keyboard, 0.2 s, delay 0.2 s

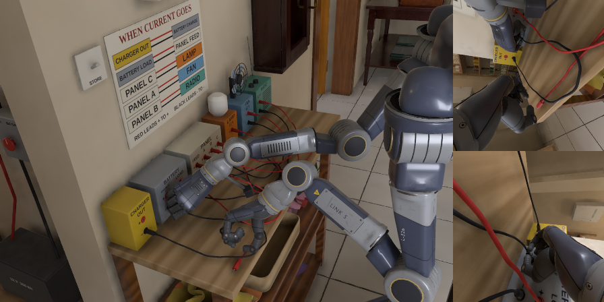R -192 728 891, -63 70 34, -46 0 -89, 2, tips 18 34 106, 18 57 108, 6 44 74, -10 41 66, -21 39 60. L -27 715 712, -26 84 -48, 88 0 -47, 8, tips 18 -30 107, 18 -63 108, 6 -44 74, -10 -40 66, -21 -39 60. Base. Camera 757, -4 52 85, 100 7 0

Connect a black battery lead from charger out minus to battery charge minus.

R> x2 thumb 2 13 -8 index 3 -12 -9 middle 0 0 -1 ring 0 0 -2 little 1 0 -2
